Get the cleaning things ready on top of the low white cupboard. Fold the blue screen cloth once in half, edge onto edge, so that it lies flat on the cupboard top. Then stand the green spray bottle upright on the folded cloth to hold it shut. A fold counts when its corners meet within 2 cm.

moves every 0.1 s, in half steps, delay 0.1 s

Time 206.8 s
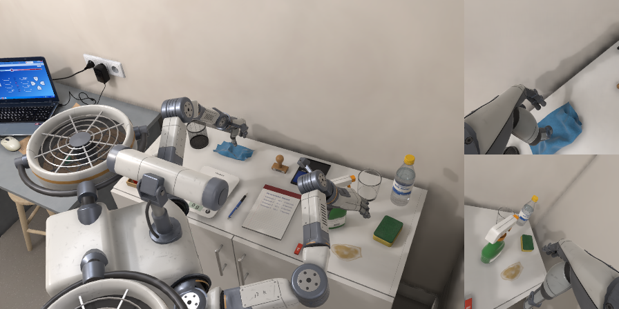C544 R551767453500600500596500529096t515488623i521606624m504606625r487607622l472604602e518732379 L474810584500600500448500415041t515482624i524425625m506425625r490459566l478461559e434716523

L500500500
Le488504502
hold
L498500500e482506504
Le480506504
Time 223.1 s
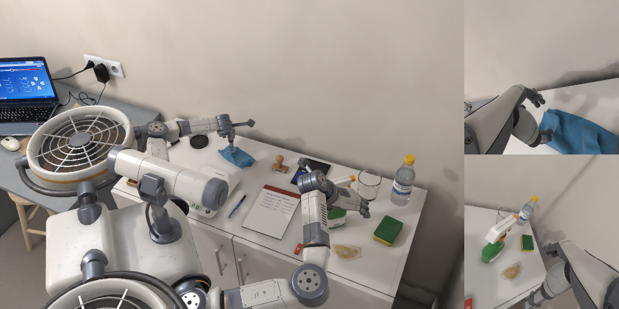C544 R551767453500600500596500529096t515488623i521606624m504606625r487607622l472604602e519733379 L469812584500600501509501400055t515488624i524418626m507418625r490460565l479461559e411745528

L509506492500462500500t500504500i500496500m500496500
L509506492500462500500t500503500
L509504492500462500500t500504500i500496500m500496500
L509504492500462500500t500503500
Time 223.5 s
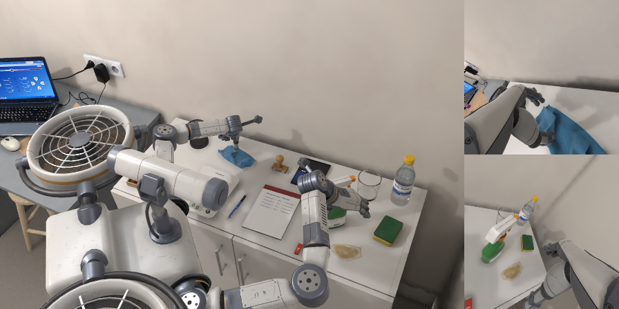C544 R551767453500600500596500529096t515488623i521606624m504606625r487607622l472604602e519733379 L470813583500600501533501406062t515492624i524415626m507414625r490460565l479461559e416749529

L507504492500462500500t500504500i500496500m500496500
L509504492500462500500
L507504492500464500500t500503500
L507504492500468500500
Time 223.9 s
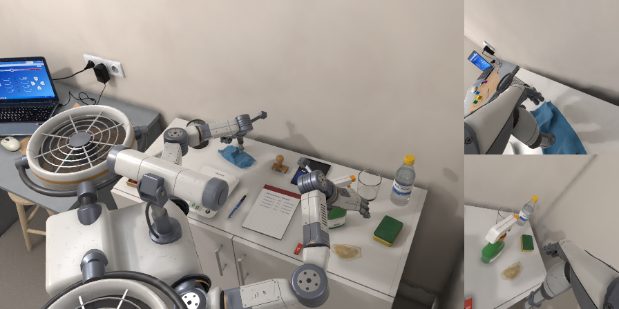C544 R551767453500600500596500529096t515488623i521606624m504606625r487607622l472604602e519733379 L472814581500600501559501419070t515495624i524410626m507410625r490460565l479461559e425754529

L505502495500476500500
L504500497500486500500
hold
hold
